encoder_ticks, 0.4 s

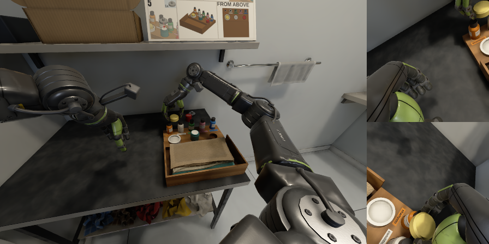R joints 88 53 -67 75 110 -84 -46, 537 -283 120, 1 0 -100, 34 94 0, 37, tips 15 18 124, 24 71 125, 7 70 125, -10 42 56, -22 42 51. L joints 130 15 -108 101 -79 62 -108, 438 -46 160, -16 -6 -99, -96 25 14, 46, tips 15 -16 124, 21 -77 125, 4 -78 125, -13 -78 122, -28 -80 109. Torso joints 238. Base. Head -33 35. Camera 95 -50 444, 68 -45 -58, -55 -84 0
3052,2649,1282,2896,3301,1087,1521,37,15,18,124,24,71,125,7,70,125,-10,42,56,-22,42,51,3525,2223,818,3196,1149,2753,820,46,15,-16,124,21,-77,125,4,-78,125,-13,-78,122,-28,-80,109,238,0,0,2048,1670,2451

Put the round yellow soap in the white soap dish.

3013,2719,1285,3071,3317,1142,1579,23,16,34,121,23,63,124,6,63,123,-11,42,57,-22,42,51,3524,2223,817,3197,1147,2752,821,46,15,-16,124,21,-78,125,4,-78,125,-13,-77,122,-28,-79,109,239,0,0,2048,1671,2451
